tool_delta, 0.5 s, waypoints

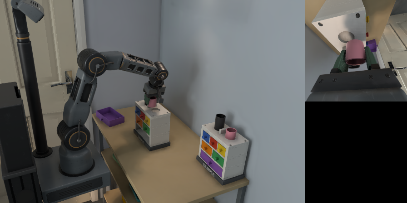R 8 606 1321, -17 93 32, -89 -1 -46, 44. Base. Camera 870, 1 42 91, 100 -2 0

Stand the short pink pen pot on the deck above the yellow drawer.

R505477512501500500496 B500500500
